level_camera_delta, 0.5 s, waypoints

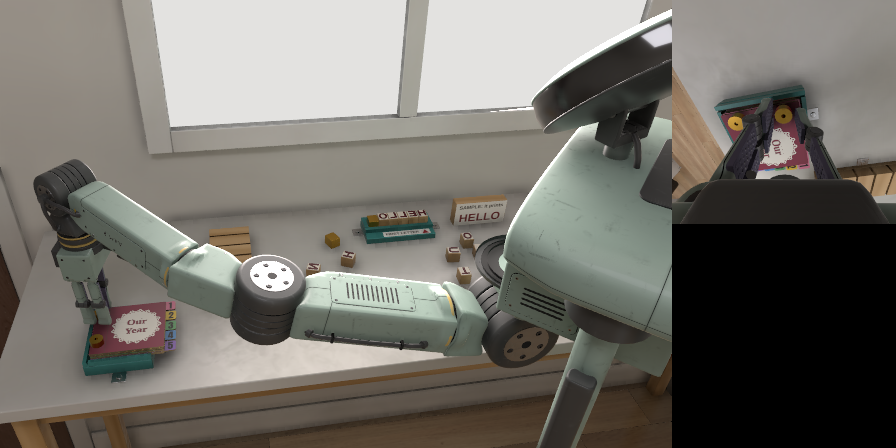R -394 752 789, 0 100 0, 2 0 100, 28. Base. Camera 815, 1 58 81, 100 -2 0

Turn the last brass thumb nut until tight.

R500500500500375500500 B500500500
